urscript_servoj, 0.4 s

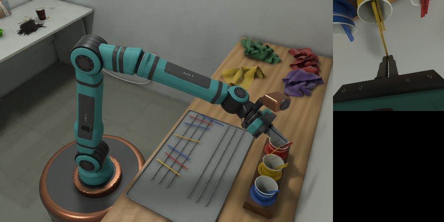R joints -41 5 103 -80 28 90, 742 464 217, 91 20 -35, -21 98 0, 5. Camera 1030 -277 977, -59 46 -67, 61 79 0
servoj([-0.7229, 0.0887, 1.7999, -1.4020, 0.4827, 1.5740])
rq_move(244)

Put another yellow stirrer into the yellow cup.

servoj([-0.7111, 0.1467, 1.8743, -1.6864, 0.4723, 1.8821])
rq_move(240)
